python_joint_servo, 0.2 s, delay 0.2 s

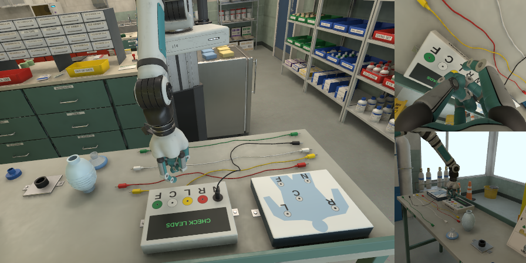R joints 24 61 79 6 41 -88, 635 -233 948, 2 6 -100, 50 86 6, 19, tips 0 30 92, 20 -7 147, -2 -8 126, 7 -11 109, -20 -6 147. Torso joints 877. Base. Camera 1098 -315 1381, -79 27 -54, 38 92 -10
arm.servo_j([0.413, 1.062, 1.376, 0.101, 0.707, -1.535])
arm.gripper.move(0.019)
arm.move_thumb(0.000, 0.030, 0.092)
arm.move_index(0.020, -0.007, 0.147)
arm.move_middle(-0.002, -0.008, 0.126)
arm.move_ring(0.007, -0.011, 0.109)
arm.move_little(-0.020, -0.006, 0.147)
torso.move(0.877)
base.move(0.000, 0.000, 0.000)

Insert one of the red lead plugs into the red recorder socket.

arm.servo_j([0.392, 1.049, 1.453, -0.379, 0.695, -1.210])
arm.gripper.move(0.028)
arm.move_thumb(0.000, 0.028, 0.100)
arm.move_index(0.020, -0.007, 0.146)
arm.move_middle(-0.011, -0.015, 0.113)
arm.move_ring(0.012, -0.016, 0.095)
arm.move_little(-0.019, -0.006, 0.147)
